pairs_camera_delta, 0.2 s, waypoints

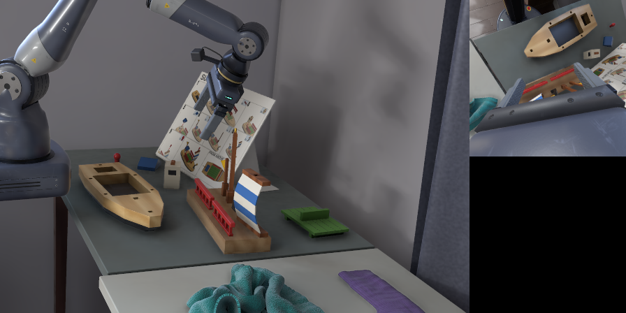R -73 -84 1732, -48 73 49, -16 -62 77, 102. Base. Camera 689, 8 -96 -28

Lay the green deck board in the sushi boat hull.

position x=+18 y=+12 z=+12 rotation rx=-2.4 ry=-8.2 rz=-4.9 | base forward=+0 left=+0 turn_left=+0.0
